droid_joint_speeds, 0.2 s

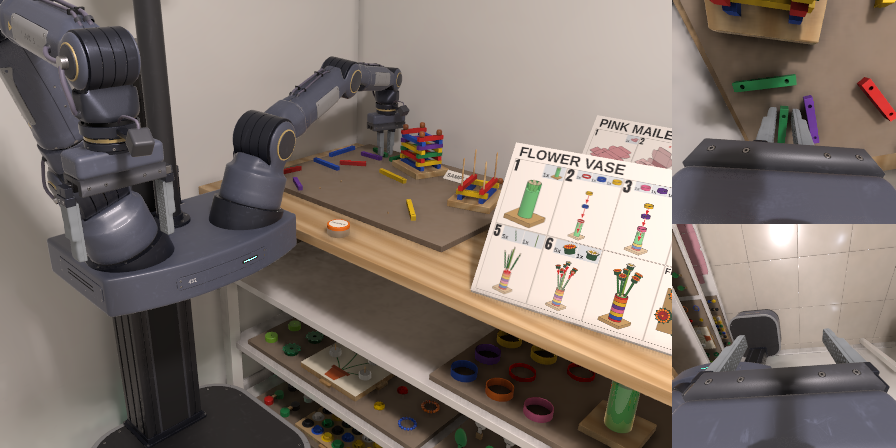R joints 4 10 2 88 -21 82 0, 427 -317 1089, 0 0 -100, 0 -100 0, 110. L joints 107 56 -2 24 8 81 -127, -113 812 854, 1 -1 -100, -32 -95 0, 21. Torso joints 494. Base. Camera 1147 -650 1426, -65 65 -39, 70 71 0

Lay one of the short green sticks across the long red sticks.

[0.00, 0.00, 0.00, 0.00, 0.00, 0.00, 0.00, 0.00, 0.00, 0.01, 0.00, -0.02, -0.01, 0.01, -0.04, 0.92, 0.000, 0.000, 0.000, 0.00]
